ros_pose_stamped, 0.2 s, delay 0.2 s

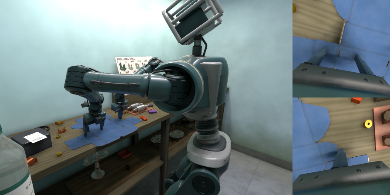R 526 -107 15, 16 -18 -97, -26 -96 14, 0. L 537 129 17, 26 -7 -96, -26 -97 0, 89. Base. Camera -116 735 449, 45 -85 -27, -89 -46 0
right_pose: {position: {x: 0.5258, y: -0.1074, z: 0.0149}, orientation: {x: 0.985, y: -0.122, z: 0.092, w: 0.082}}
right_gripper: {position: 0.0000}
left_pose: {position: {x: 0.5370, y: 0.1289, z: 0.0168}, orientation: {x: 0.982, y: -0.130, z: 0.137, w: 0.018}}
left_gripper: {position: 0.0894}
base: {forward: 0.0000, left: 0.0000, turn_left: 0.000}

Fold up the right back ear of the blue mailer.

right_pose: {position: {x: 0.5281, y: -0.0955, z: 0.0385}, orientation: {x: 0.986, y: -0.133, z: 0.098, w: 0.027}}
left_pose: {position: {x: 0.5370, y: 0.1289, z: 0.0071}, orientation: {x: 0.982, y: -0.130, z: 0.134, w: 0.017}}
left_gripper: {position: 0.0896}
base: {forward: -0.0001, left: 0.0001, turn_left: 0.000}
